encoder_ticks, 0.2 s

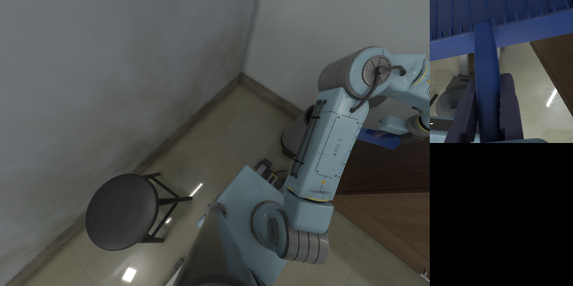R joints -34 59 -83 102 -87 -92 -58, 564 -104 609, 8 2 -100, 36 -93 1, 21. Torso joints 135. Camera -18 222 1097, 27 24 -93, 67 -74 0
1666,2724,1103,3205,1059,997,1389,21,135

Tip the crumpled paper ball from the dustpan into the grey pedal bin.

1670,2725,1107,3165,1043,975,1436,0,135
